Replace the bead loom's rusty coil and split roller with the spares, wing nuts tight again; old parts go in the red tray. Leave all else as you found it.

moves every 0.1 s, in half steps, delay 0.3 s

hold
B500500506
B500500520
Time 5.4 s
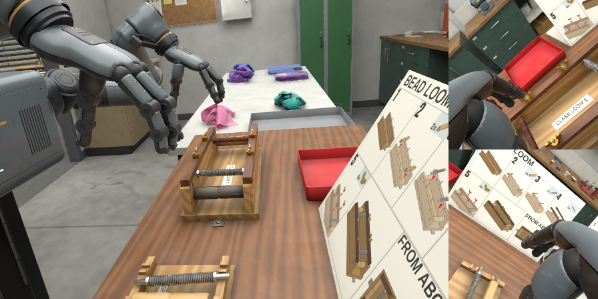C520 R465532351501600500598499478096t517487622i529606624m506607625r482607621e368521314 L476546467500600500402500521096t517513622i529394623m506393625r482393621e430552542

R501500503 L499500502 B500500536
B500500541
B500500531
hold
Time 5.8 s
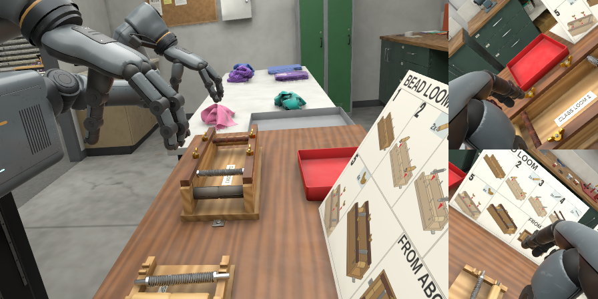C520 R470532357501600500599499484096t517487622i529606624m506607625r482607621e375521315 L475545473500600500401500516096t517513622i529394623m506393625r482393621e424552546

R497500493
hold
hold
hold
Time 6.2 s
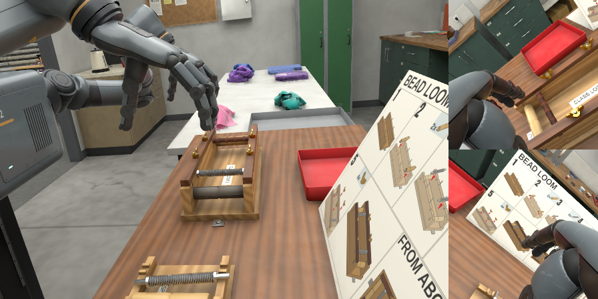C520 R475532365501600500599499490096t517487622i529606623m506607625r482607621e383521317 L473546481500600500400500510096t517513622i529394623m506393625r482393621e418552551

hold
hold
hold
hold
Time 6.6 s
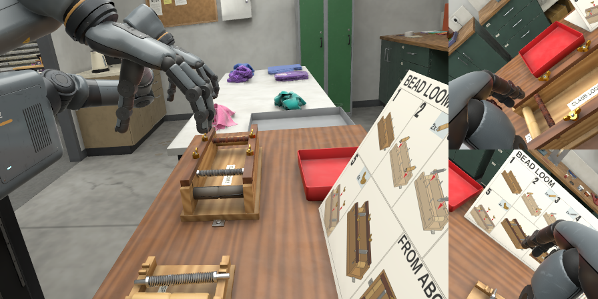C520 R474532364501600500599499489096t517487622i529606623m506607625r482607621e382521317 L473546481500600500401500510096t517513622i529394623m506393625r482393621e419552550

Lm500510501r500504501
Lm500534493r502523499
Li500501500m500554472r505557482
Lm500547458r504558457
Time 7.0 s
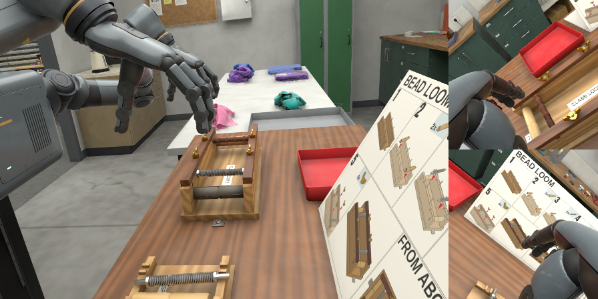C520 R474532364501600500599499489096t517487622i529606623m506607625r482607621e382521317 L473546480500600500401500510096t517513622i529394623m506393625r482393621e419552550

Lm500525464r502536452
hold
Lm500502493r500502489
Lm500501495r500500494
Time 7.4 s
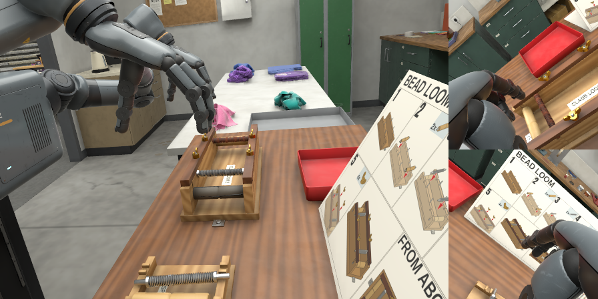C520 R474532364501600500599499489096t517487622i529606623m506607625r482607621e382521317 L473546481500600500401500510071t517513622i529395624m506454585r487459581e419552550

Lm500500496
Rm500491501r500497501
Rm500466493r502477499
Ri500499500m500445472r505443481
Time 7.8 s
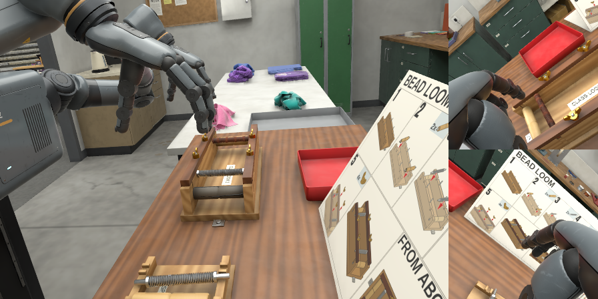C520 R474532364501600500599499489096t517487622i529606623m506607625r482607621e382521317 L473546481500600500401500510071t517513622i529395624m506456576r487460568e419552550

Rm500452458r504441456
Rm500475464r502464452
hold
Rm500498493r500499486
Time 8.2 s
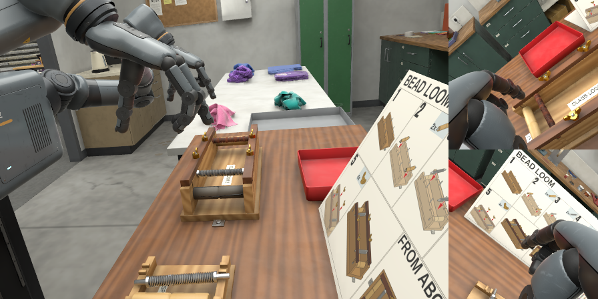C520 R474532364501600500599499489074t517487622i529605624m506551598r487550600e382521317 L473546481500600500401500510071t517513622i529395624m506456575r487460567e419552550

Rm500500495
Rm500500496r500501497
R502504508500498500500
R508512526500494500500
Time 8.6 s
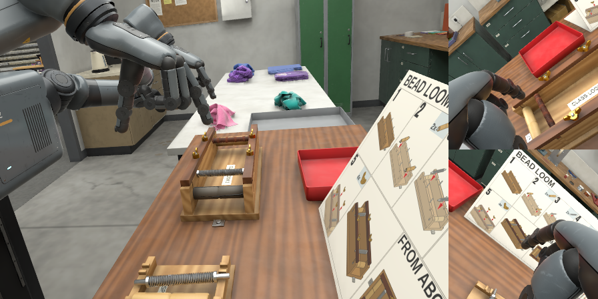C520 R474532364501600500599499489071t517487622i529605624m506544577r487540568e382521317 L473546481500600500401500510071t517513622i529395624m506456575r487460567e419552550

R515522549501488503500
R520530572501482503500
R521536594501478503500e570542523
R517538612502474501500e581548536
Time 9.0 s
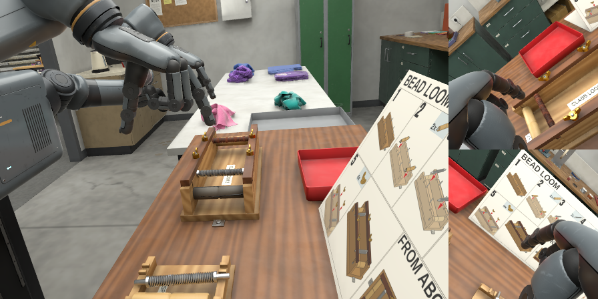C520 R476535370500600500600500494071t517487622i529605624m506544575r487541567e387523318 L473546480500600500401500510071t517513622i529395624m506456575r487460567e419552550

R509540626500470500500e579546543
R501536631500470500500e579540551
R491530632500470500500e571538556
R485526624499472497500e563536558
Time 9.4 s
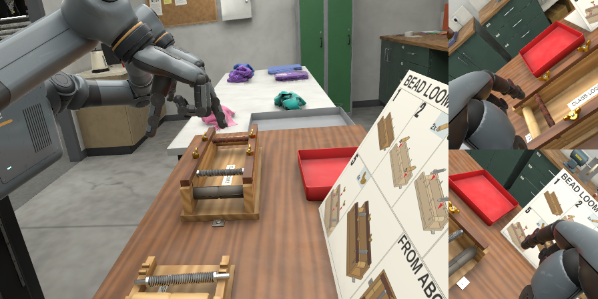C520 R479543393498600500599502514071t517487622i529605624m506544575r487541567e403533326 L473546481500600500401500510071t517513622i529395624m506456575r487460567e419552550

R482516605500478496500e548530552
R479512583501482498500e536522542
R483508555501486498500e524514533
R491504527
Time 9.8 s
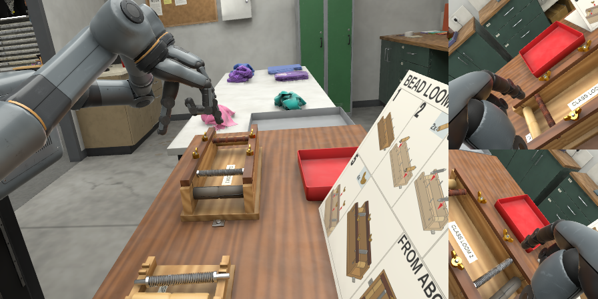C520 R477548420499600500594501533071t517487622i529605624m506544575r487541567e418540339 L473546481500600500401500510071t517513622i529395624m506456575r487460567e419552550

R498502508
hold
hold
hold
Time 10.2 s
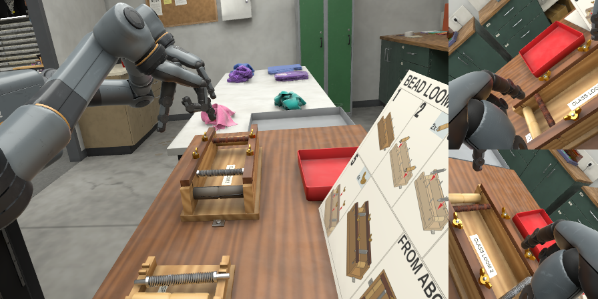C520 R474549428500600500592500539071t517487622i529605624m506544575r487541567e421542343 L473546481500600500401500510071t517513622i529395624m506456575r487460567e418552550

R498510503 L502514489500514500500e489498510
R498520508t500503501i499492502 L504528477500530500500t500497501i499508502e485496514
R498524511t500508502i499487502 L505532473500536500500t500492502i499513502e489506507
R500526512t500512502i499485501 L505532473500534500500t500488502i499515501e493516500
R500526512t500511501i499489500 L506532471498534499500t500489501i499511500
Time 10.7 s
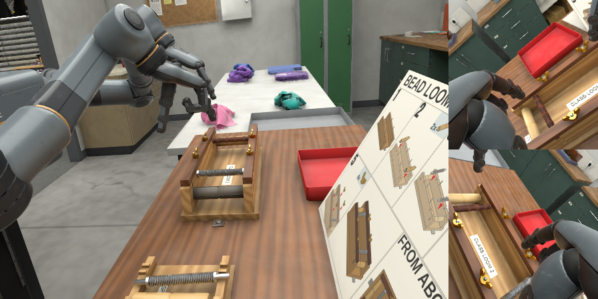C520 R474550428500600500592500539071t517487622i529605624m506544575r487541567e421542343 L473547480500600500401500515071t517513622i529395624m506456575r487460567e418551551

R498526511500498500500t500511500i499490500 L505532473498534499500t500489500i499510500
R498522508t500509500i499489500 L506532474500534500500t500491500i499511500
R498518508t500510500i499489500 L505530475500532500500t500490500i499511500
R500512504t500510500i500494500 L502518485500520500500t500490500i500506500
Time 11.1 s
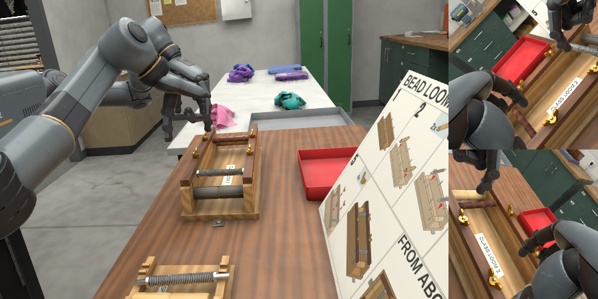C520 R474557431500600500592500539049t517500624i527587625m506544575r487541567e421546344 L475555473500600500410500544049t517500624i527413625m506456575r487460567e416555551

Rt500508500i500495500 Lt500492500i500505500
Rt500508500 Lt500492500
Rt500500499i500494499 Lt500500499i500506499
Rt501514497i499482495m500500497r500500498 L500500500t501486497i499518495m500500497r500500498
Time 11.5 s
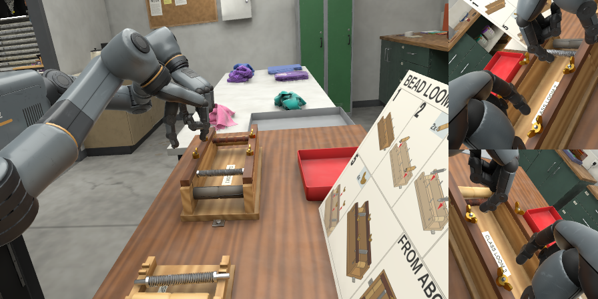C520 R474560433500600500592500540033t517511624i526576625m506544575r487541567e421547344 L476560469500600501420500559032t517489624i526424625m506456575r487460567e416557550

Rt500502500i500501500m500500499r500499500 Lt500498500i500499500m500501500r500499500
R500506500t500501500m500500501 L495506501t499499500m500500501
R498516499t499497501r500500501 L484514504497500501500i501491502r500500501
R498524499m500500501 L478522506
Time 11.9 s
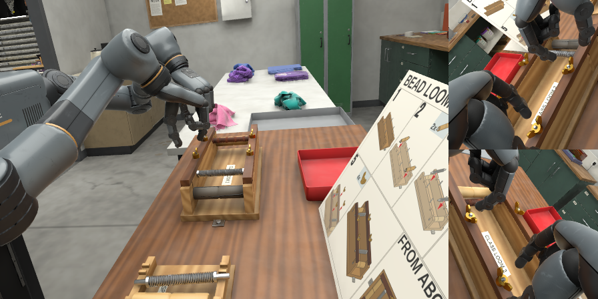C520 R474560432500600500592500540015t518522623i525563623m506544574r487541566e421547344 L476560469500600501420500560014t518478623i525437623m506456573r487460566e416558550

R498526499 L481526505
R500524500500502500500 L487526502
R500522500 L495524501
R494516506 L502518497
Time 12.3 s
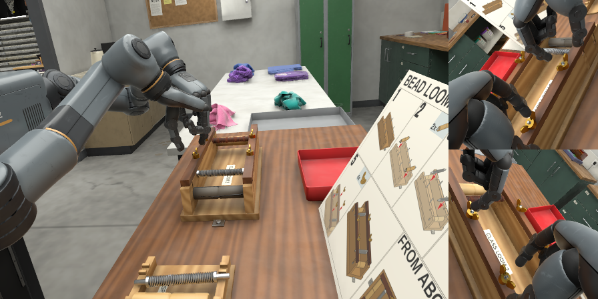C520 R474564432500600500592500540022t517520624i526573625m506544575r487540567e420549343 L472564469500600499420500560021t517480623i526428625m506456575r487460567e411560553

R486508512 L512508488
R480502514 L521502484500502500500
R478498510 L523500488i500499500
R475498504i500498500 L526500499
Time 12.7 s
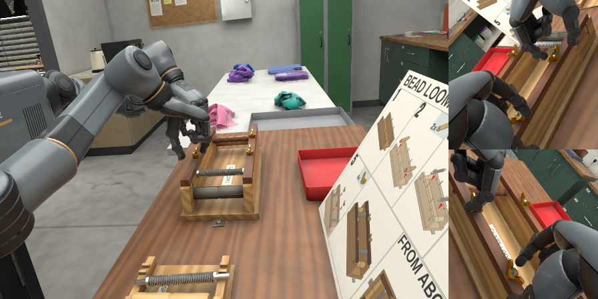C520 R473568433500600500592500539022t517520624i526573625m506544575r487540567e419551344 L472569469500600500420500560021t517480623i526428625m506456575r487460567e411561552

R474500496 L527500509i500496500
R477500488i500495499 L524498519
R482500480 L516498528i500496501
R490500473i499493499 L504500533
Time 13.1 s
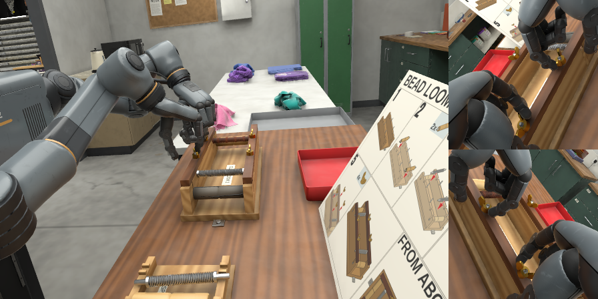C520 R468568434500600500592500539024t517520624i526576626m506544575r487540567e419551343 L477569468500600500420500560021t517480623i526430625m506456575r487460567e414561551

R501498470 L491500532500498500500
R509498473 L478500524i500503500
R519500476 L470500515
R528500484 L468500499i499506499
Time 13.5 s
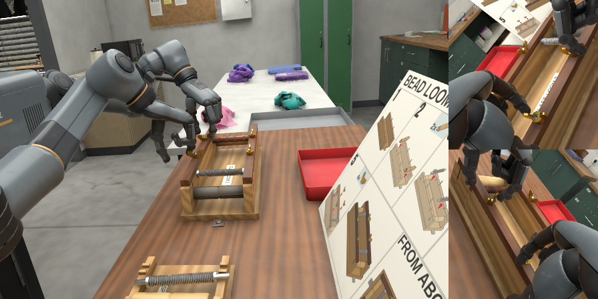C520 R465568430500600500592500539022t517520624i526573625m506544575r487540567e415552339 L479568473500600499420500560024t517480623i526423626m506456575r487460567e410561553

R532500493i500501500 L469502486i499508499
R530500504i500503500 L474502473i499508498
R525502513i500505501 L486500464
R518502520i501507501 L502500462
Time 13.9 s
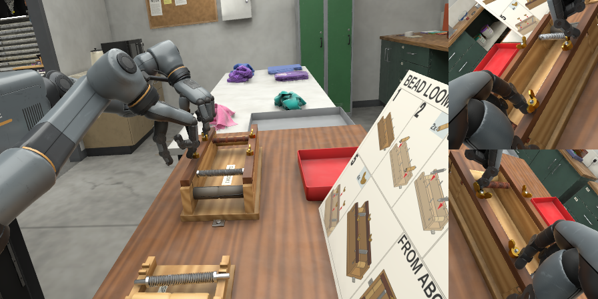C520 R469568427500600500592500540019t517520624i525567624m506544575r487540567e414551338 L473568476500600499420501559023t517480623i526424625m506456575r487460567e406561556

R511502525i501508501 L517500468i500498501
R500502531i501508501 L527502481i500496501
R489500531i500506501 L533502492i500495501
R480498523 L532500505i500494501
